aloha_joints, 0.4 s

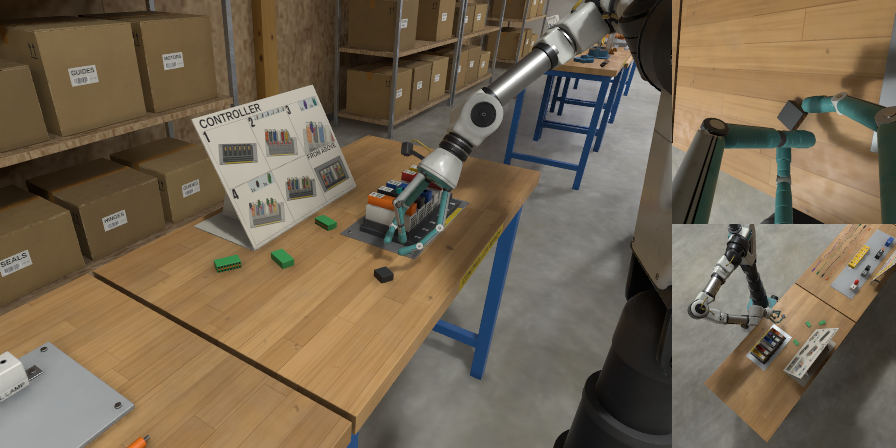R joints 55 100 -96 124 -85 18 -34, 363 -296 930, 45 42 -79, -58 -53 -62, 40, tips 0 26 180, 23 13 199, -23 13 199. Torso joints 455. Base. Camera 288 504 1398, 20 -86 -48, -97 -24 2
[0.960, 1.741, -1.678, 2.158, -1.487, 0.309, -0.597, 0.23, 0.000, 0.026, 0.180, 0.023, 0.013, 0.199, -0.023, 0.013, 0.199, 0.455, 0.000, 0.000, 0.000]

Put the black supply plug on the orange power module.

[0.960, 1.740, -1.677, 2.158, -1.491, 0.309, -0.592, 0.28, 0.000, 0.041, 0.167, 0.023, 0.013, 0.199, -0.023, 0.013, 0.199, 0.455, 0.000, 0.000, 0.000]
